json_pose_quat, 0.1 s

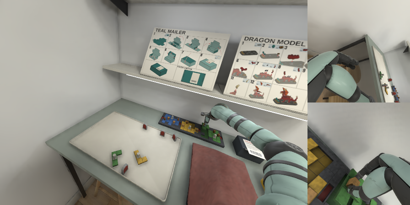R 454 -726 65, -1 2 -100, 59 -81 -2, 5, tips 13 26 104, 13 50 105, 5 37 53. L 164 295 115, 35 -92 15, -85 -24 47, 81, tips 13 10 103, 18 -89 104, 3 -90 105. Base. Head -33 18. Camera 195 -52 523, 71 -51 -49, -52 -84 12
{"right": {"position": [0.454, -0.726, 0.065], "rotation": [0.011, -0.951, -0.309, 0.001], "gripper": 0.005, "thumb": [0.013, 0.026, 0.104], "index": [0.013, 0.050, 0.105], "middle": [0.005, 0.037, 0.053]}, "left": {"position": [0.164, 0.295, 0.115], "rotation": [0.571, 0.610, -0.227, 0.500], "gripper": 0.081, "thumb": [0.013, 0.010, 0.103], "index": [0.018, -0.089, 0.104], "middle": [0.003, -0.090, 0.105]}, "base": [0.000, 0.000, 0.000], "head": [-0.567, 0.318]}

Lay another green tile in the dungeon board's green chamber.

{"right": {"position": [0.454, -0.726, 0.057], "rotation": [0.010, -0.951, -0.309, 0.002], "gripper": 0.000, "thumb": [0.014, 0.036, 0.101], "index": [0.015, 0.041, 0.102], "middle": [0.005, 0.037, 0.054]}, "left": {"rotation": [0.572, 0.610, -0.227, 0.500]}}
